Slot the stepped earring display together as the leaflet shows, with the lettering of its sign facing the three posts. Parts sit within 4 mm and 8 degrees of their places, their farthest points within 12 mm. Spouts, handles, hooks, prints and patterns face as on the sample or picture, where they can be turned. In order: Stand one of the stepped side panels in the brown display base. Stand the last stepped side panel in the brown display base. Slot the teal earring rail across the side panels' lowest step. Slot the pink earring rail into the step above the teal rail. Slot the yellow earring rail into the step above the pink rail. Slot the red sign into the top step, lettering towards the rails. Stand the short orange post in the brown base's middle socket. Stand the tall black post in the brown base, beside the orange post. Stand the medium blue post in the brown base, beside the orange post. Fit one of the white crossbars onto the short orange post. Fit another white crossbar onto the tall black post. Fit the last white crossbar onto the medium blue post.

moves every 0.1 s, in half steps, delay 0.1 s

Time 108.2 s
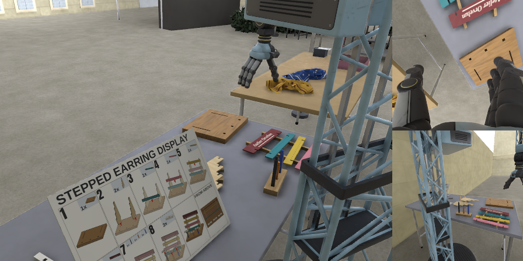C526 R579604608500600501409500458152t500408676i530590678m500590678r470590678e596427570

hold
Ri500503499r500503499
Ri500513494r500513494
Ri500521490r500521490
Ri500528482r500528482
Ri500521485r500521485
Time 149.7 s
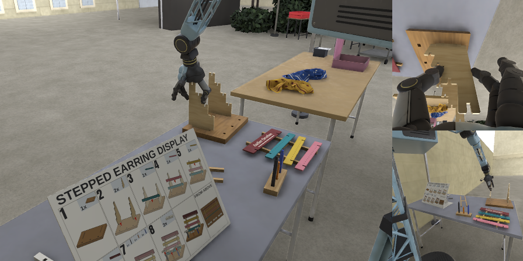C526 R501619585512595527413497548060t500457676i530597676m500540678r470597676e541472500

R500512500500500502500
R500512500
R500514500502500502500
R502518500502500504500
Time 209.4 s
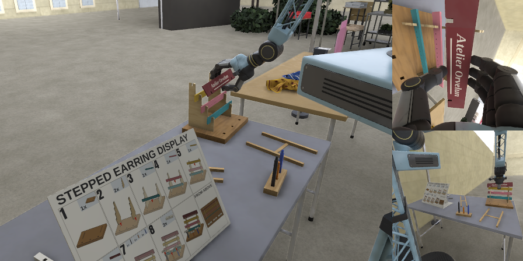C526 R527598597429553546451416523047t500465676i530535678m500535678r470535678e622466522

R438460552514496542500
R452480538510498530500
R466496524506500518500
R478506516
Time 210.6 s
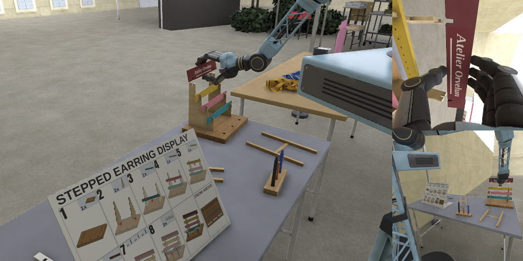C526 R512593609416528547476404514047t500465676i530535678m500535678r470535678e622484527

R500524500
R502520500
R500518498
R500516498
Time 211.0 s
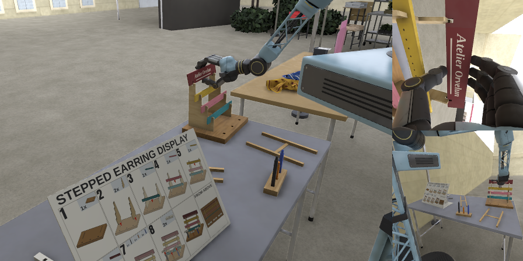C526 R512598609416527546476404513047t500465676i530535678m500535678r470535678e622488527

R500510498
hold
R500500500
hold
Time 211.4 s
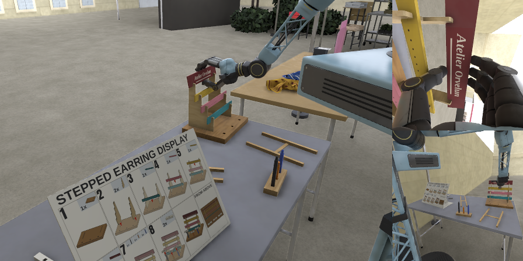C526 R512599608416528546476404514047t500465676i530535678m500535678r470535678e621489527

Rt500517496i500490498m500489498r500490498
Rt500506499i500497500m500496500r500497500
R500498500500500498500t500499500i500501500m500501500r500501500
hold
R498500500498500496500t500499500i500501500m500501500r500501500
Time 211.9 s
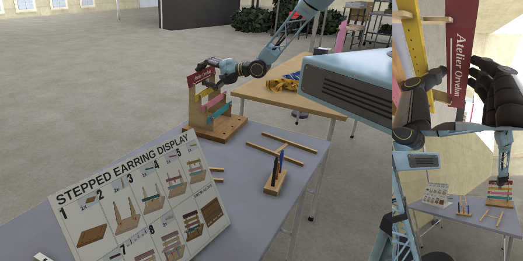C526 R512599609416528546475404514050t500463676i530536678m500536678r470536678e621488527

R498500500496500494500i500501500m500501500r500501500
R496498502496500492500t500498500i500503500m500503500r500503500
R496498502494500488500t500497500i500503500m500503500r500503500
R494498502494500488500
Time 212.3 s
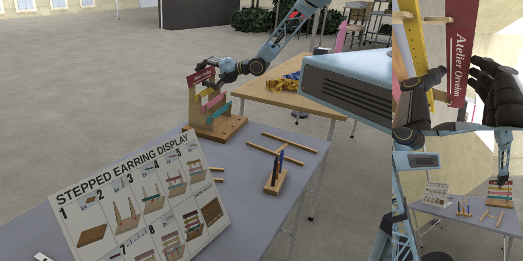C526 R512599609417533545471406516053t500461676i530538678m500538678r470538678e619485527

R496498500494500490500i500501500r500501500
R500498500496500492500
R508494498494500488500
R514490492490500482500
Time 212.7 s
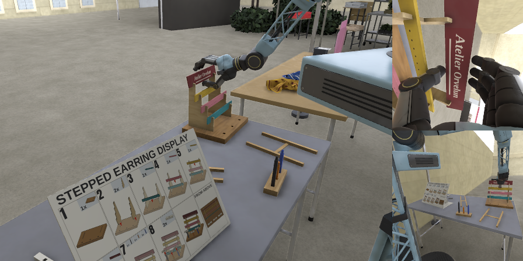C526 R511599609420541544464409520057t500459676i530539678m500539678r470539678e617480526

R516482488486500474500t500499500
R516480488482500466500
R512480494484500468500
R508486498488502474500
